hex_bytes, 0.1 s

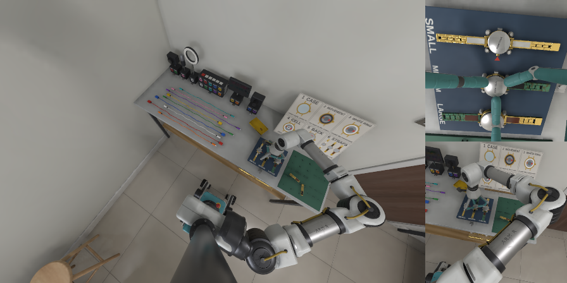R 369 946 261, 0 100 0, 85 0 53, 27, tips 0 -19 166, 17 10 167, -18 11 167. Base. Camera 950, -1 93 36, 100 1 0

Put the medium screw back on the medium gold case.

7FA7F98017FF7FEAC5EDE80080D7F97EE7F97F380D7FA7F9800800800
